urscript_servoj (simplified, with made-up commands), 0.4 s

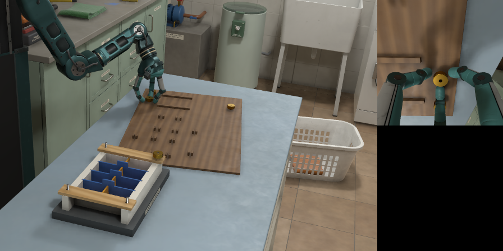R joints -74 22 94 -38 -99 -121, 261 397 23, 0 0 -100, -100 -5 0, 35, tips 0 -25 152, 23 13 152, -22 13 152. Torso joints 700. Base. Camera 1449 -982 800, -53 73 -44, 79 61 8
servoj([-1.2983, 0.3790, 1.6465, -0.6671, -1.7241, -2.1090])
rq_move(195)
set_thumb([0.000, -0.025, 0.152])
set_index([0.023, 0.013, 0.152])
set_middle([-0.022, 0.013, 0.152])
set_torso([0.700])
set_base([0.000, 0.000, 0.0000])

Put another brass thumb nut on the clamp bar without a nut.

servoj([-1.2983, 0.3777, 1.6489, -0.6674, -1.7239, -2.1087])
rq_move(210)
set_thumb([0.000, -0.021, 0.152])
set_index([0.019, 0.011, 0.152])
set_middle([-0.018, 0.011, 0.152])
set_base([0.000, 0.000, 0.0002])
